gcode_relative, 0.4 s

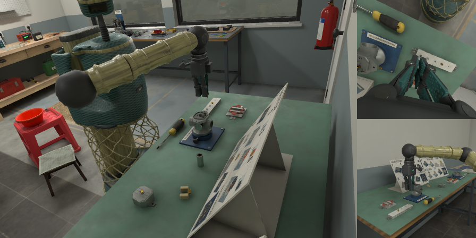R 645 -123 130, -1 0 -100, -7 100 0, 5. Camera 1047 -978 574, -46 73 -51, 88 46 -13

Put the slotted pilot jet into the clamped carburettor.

G91 G1 X9.3 Y-102.1 Z20.9 A0.3 B0.3 C6.2 S0.0
